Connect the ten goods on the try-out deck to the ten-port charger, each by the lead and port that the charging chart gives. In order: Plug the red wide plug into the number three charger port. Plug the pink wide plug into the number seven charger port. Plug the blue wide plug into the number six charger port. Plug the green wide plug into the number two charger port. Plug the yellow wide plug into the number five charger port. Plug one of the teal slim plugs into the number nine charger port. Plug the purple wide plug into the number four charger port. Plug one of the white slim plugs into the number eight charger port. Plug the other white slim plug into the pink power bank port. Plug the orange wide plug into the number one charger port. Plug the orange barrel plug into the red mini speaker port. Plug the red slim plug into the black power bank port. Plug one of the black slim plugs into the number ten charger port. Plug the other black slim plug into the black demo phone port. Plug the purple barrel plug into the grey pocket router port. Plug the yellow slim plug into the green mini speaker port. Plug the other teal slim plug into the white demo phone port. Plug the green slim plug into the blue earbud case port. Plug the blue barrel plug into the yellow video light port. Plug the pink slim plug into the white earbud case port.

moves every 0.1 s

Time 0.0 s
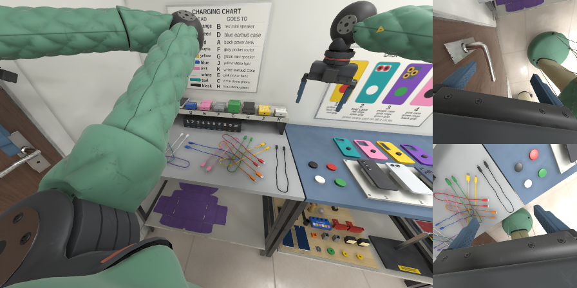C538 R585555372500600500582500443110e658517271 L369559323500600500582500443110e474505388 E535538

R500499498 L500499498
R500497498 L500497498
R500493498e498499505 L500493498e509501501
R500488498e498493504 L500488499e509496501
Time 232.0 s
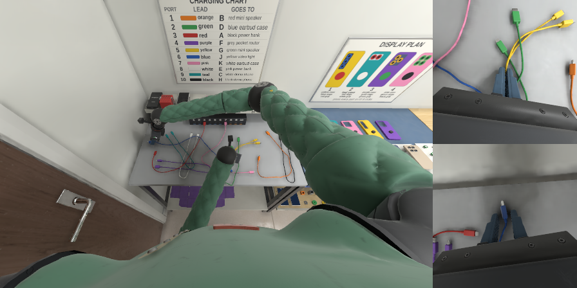C555 R402685384453588492483500598024e545593371 L522685362520583552593500463002e456683228 E491554

hold
hold
hold
hold
hold
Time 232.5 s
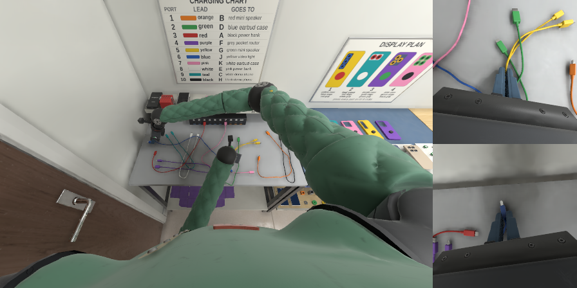C555 R402685384453588492483500598008e545594371 L522685362520583552593500463002e456683228 E491554

R500482499
R500464499
R502451501500502499500e505473509
R504448501500504497500e505469509
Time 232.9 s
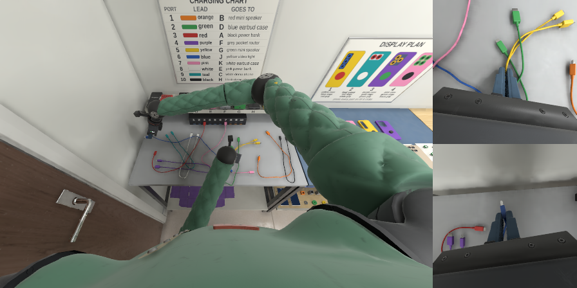C555 R403670384454589493485500599008e548586374 L522685362520583552593500463002e456683228 E491554

R506444504501506495500e503464509
R507445504501508494500e501463508
R507445505500510493500e498461507
R506445505500511492500e496462505
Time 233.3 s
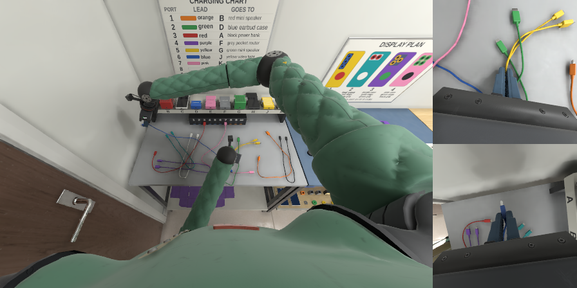C555 R406647387462592500498499600008e549569378 L521685362520583552593500463002e456683228 E491554

R505445504500511492500e494462504 Le504500503
R505446503499511493500e494463503
R504445502499510493500e493464501
R503444502499508494500e493466500 Le500498504
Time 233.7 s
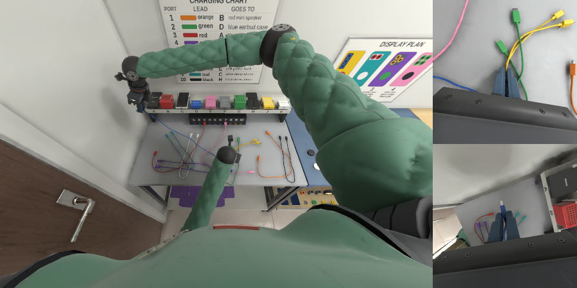C555 R408624388471596504513500599008e548553379 L522686362520583552593500463002e457684227 E491554

R501446501500505496500e496469499
R502453500500503498500e498479499 Le500505505
R501459501e500482499
R501471500
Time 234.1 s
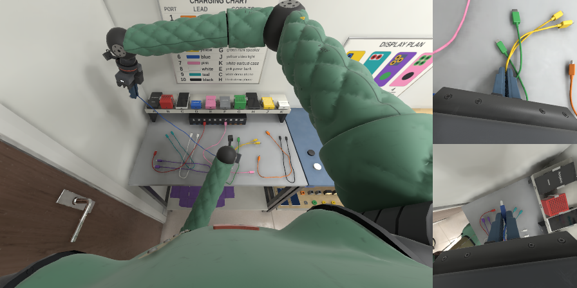C555 R409605389474596505517499599008e548539379 L522685362520583552593500463002e457683228 E491554

R500486499
R500494499
hold
hold
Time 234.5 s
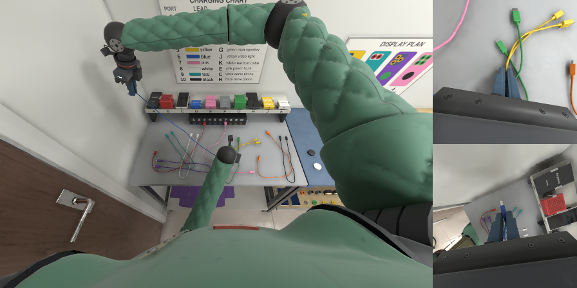C555 R409602389474596505517500599008e548537378 L522685362520583552593500463002e457683228 E491554

hold
hold
hold
R500490499
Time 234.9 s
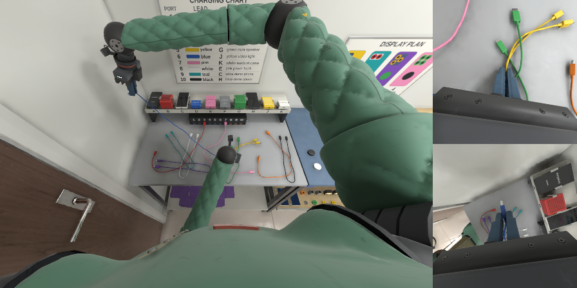C555 R409602389474596505517500599008e548537379 L522685362520583552593500463002e457683228 E491554

R501482499
R501477499
R501478498500501499500
R501478499499502498500
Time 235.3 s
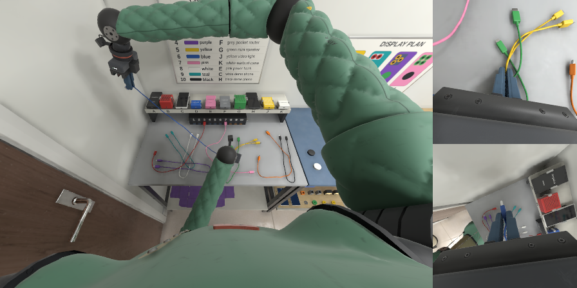C555 R409594389475597505518500598008e548533378 L521685362520583552593501463002e457683228 E491554

R500478499499503497500e493488498
R500478499
R501478498500501498500
R501479498
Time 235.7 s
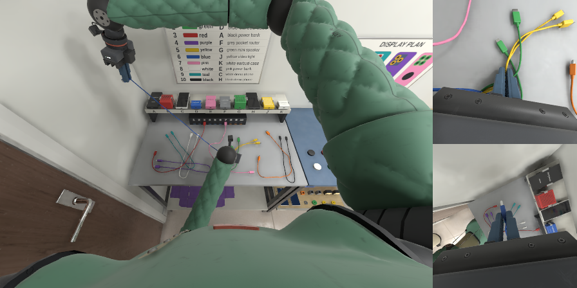C555 R410585389478597505520500598008e548528377 L522685362520583552593501463002e457683228 E491554

R501481499
R501488499
R500494499
hold
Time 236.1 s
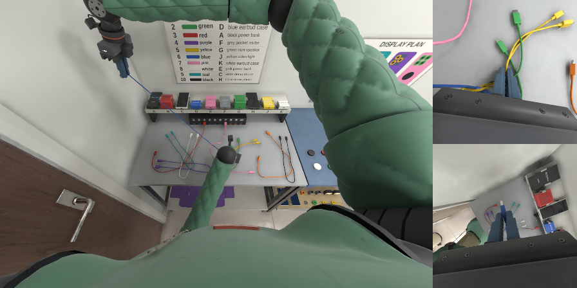C555 R410582390478597505520500598008e547526377 L521685362520583552593501463002e457683228 E491554

hold
hold
hold
hold
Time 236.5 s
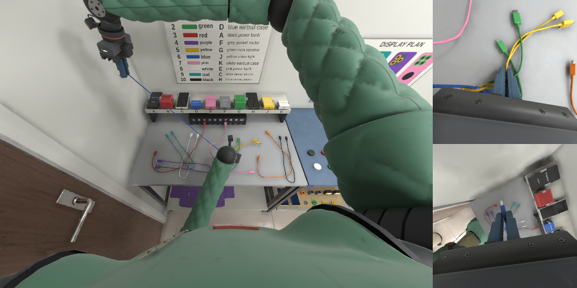C555 R410582389478597505520500598008e547526377 L521685362520583552593501463002e457683228 E491554

hold
hold
hold
hold
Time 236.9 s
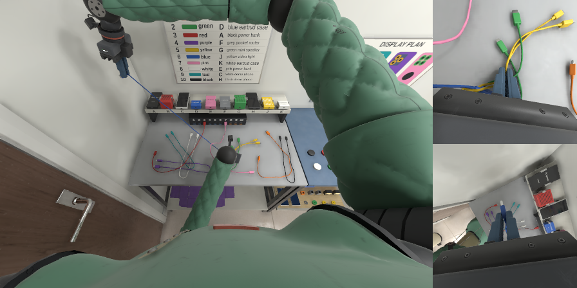C555 R410582390478597505520500598008e547526377 L521685362520583552593501463002e457683228 E491554

hold
hold
hold
hold
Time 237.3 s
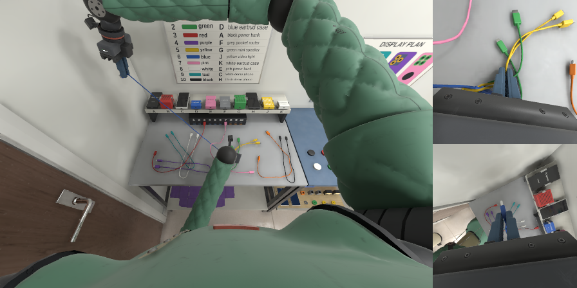C555 R410582390478597505520500598008e547526377 L521685362520583552593501463002e457683228 E491554

hold
hold
R500493498
R500487498
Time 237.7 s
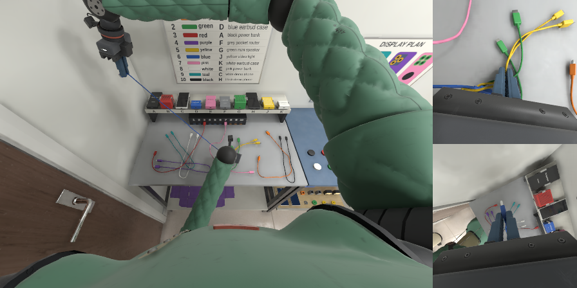C555 R410580389478597505520500598008e548525377 L521685362520583552593501463002e457683227 E491554

R500484499
R499484499e497496499
R499484499e496495499
R499485499e498496499
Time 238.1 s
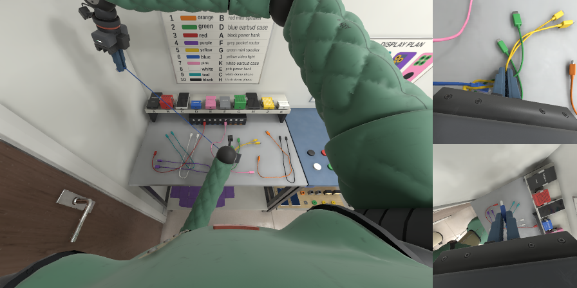C555 R410575389478598504520500598008e547522376 L521685362520583552593501463002e457683228 E491554

R499490499
hold
hold
hold
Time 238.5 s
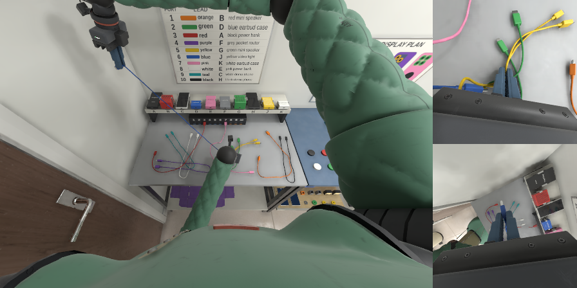C555 R410573390478597505520500598008e547521376 L521685362520583552593501463002e457683228 E491554

hold
hold
hold
R500492498
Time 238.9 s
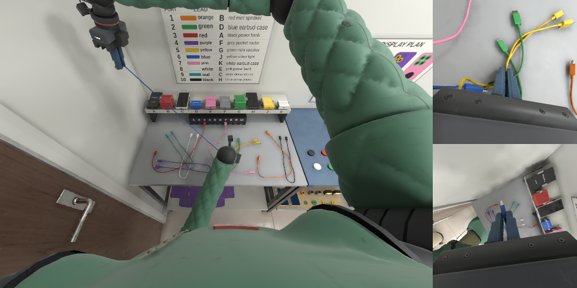C555 R410573389478597505520500598008e547521376 L522685362520583552593501463002e457683228 E491554

R499487498
R499484499
R499484499
R500484499
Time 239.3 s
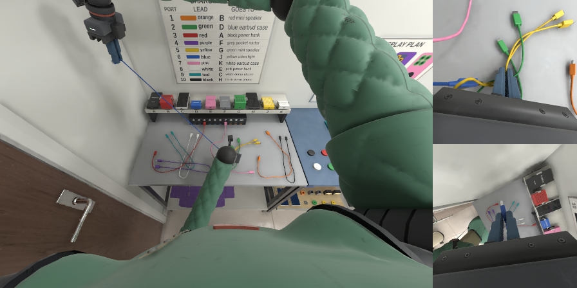C555 R410567390478598504520500598008e547519376 L521685362520583552593501463002e457683228 E491554

R500485498
R499490498
hold
R500499499
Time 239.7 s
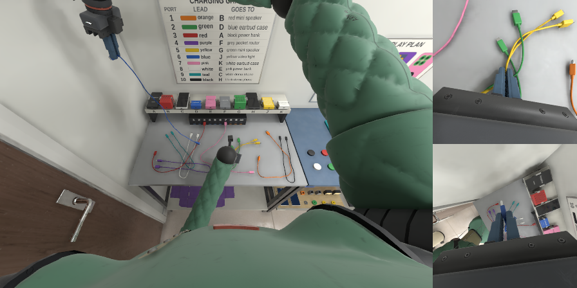C555 R410564389478597505520500598008e547517375 L522685362520583552593500463002e457683228 E491554

hold
hold
hold
hold
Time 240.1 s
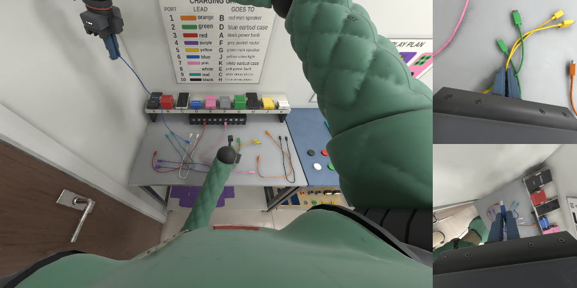C555 R410564390478597505520500598008e547517375 L522685362520583552593500463002e457683227 E491554

hold
hold
hold
hold
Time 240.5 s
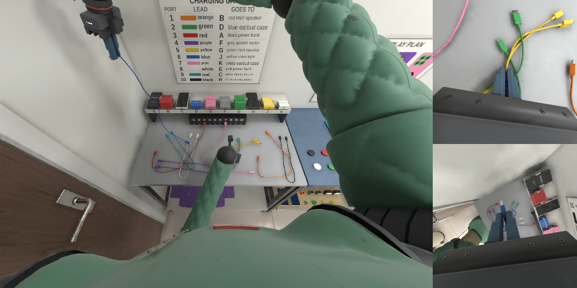C555 R410564390478597505520500598008e547517375 L522685362520583552593500463002e457683228 E491554

hold
hold
hold
hold
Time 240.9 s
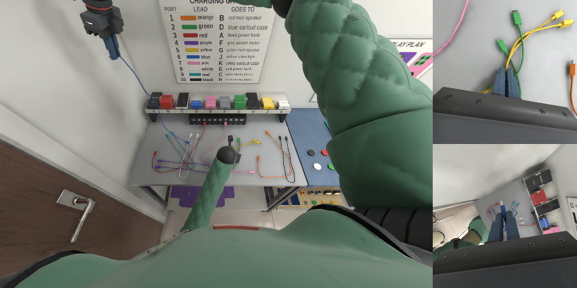C555 R410564390478597505520500598008e547517375 L522685362520583552593500463002e457683227 E491554

hold
hold
hold
L500498499500500500517
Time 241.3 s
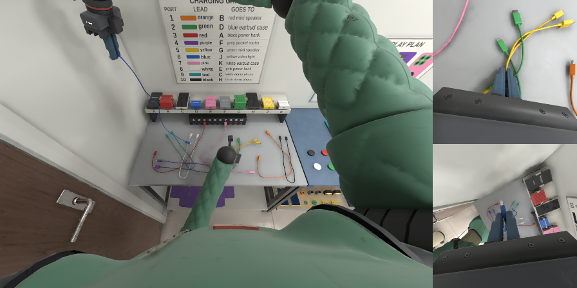C555 R410564390478597505520500598008e547517375 L522685362520583552593500463002e457683227 E491554

hold
hold
hold
L500493498
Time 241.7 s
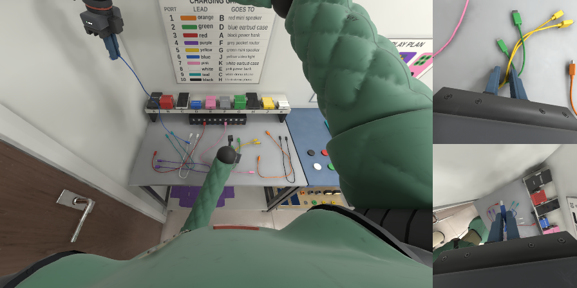C555 R410564390478597505520500598008e547517375 L522685362520583552593500463019e457683228 E491554

L500479496
L499467488501499499500
L497460475502498499500
L494462463503497499500
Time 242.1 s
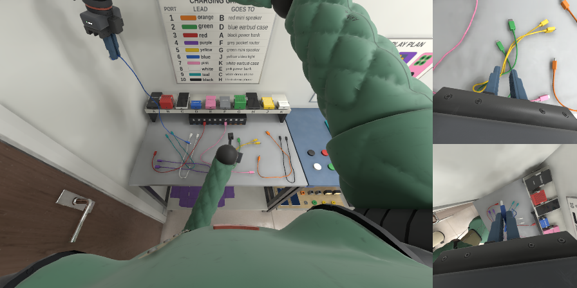C555 R410564389478597505520500598008e547517375 L521671354520581554594500465019e459683225 E491554

L492469457504496499500
L492475453505496498500
L491478449505496498500
L491481451504496499500e482498463
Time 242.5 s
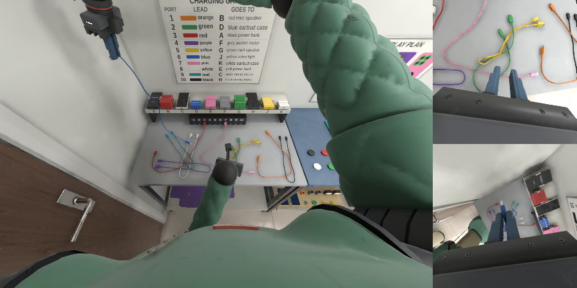C555 R410564390478597505520500598008e547517376 L517661335519577561596500471019e457683208 E491554

L491482452504496499500e478498468
Re499500500 L492484456503496499500e482496468
L494488465502498499500e490495472
L496491475e495496481
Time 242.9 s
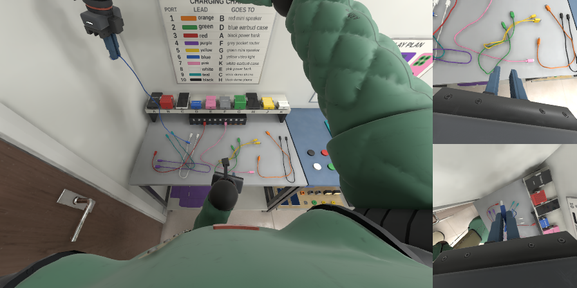C555 R410564390478597505520500598008e547516376 L514655318517574565597500474019e449681193 E491554

L498496487e498499493
L500498497500499500500e501500503
hold
hold
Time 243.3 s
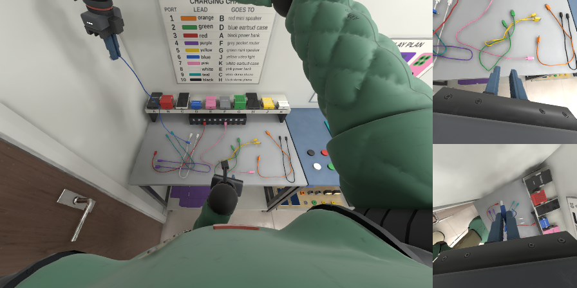C555 R410564390478597505520500598008e547517376 L514654317517574565597499475019e449680191 E491554

hold
hold
hold
R511483497
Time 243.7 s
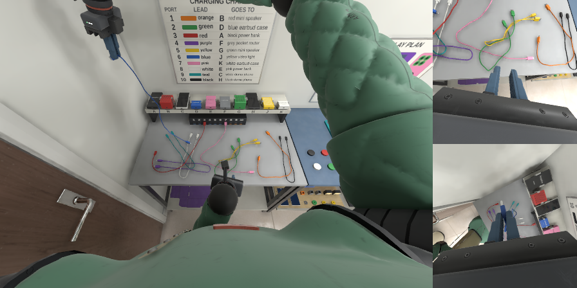C555 R410564390478598505520500598008e547517376 L514654317517574565597499475019e449680191 E491554

R522467496500499500500
R535456494500495500500
R541456493500489498500e530487497
R539462494500483497500e526489497
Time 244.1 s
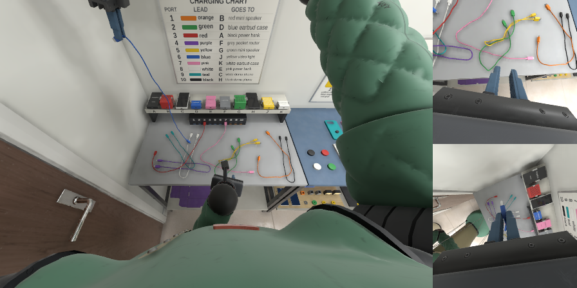C555 R425546388479598503509499600008e558511375 L514654317517574565597499475019e448680190 E491554

R534471496500478496500e520495498
R530484497500475495500e515503500
R530492497500472494500e514506501
R531496496501470494500e515509502
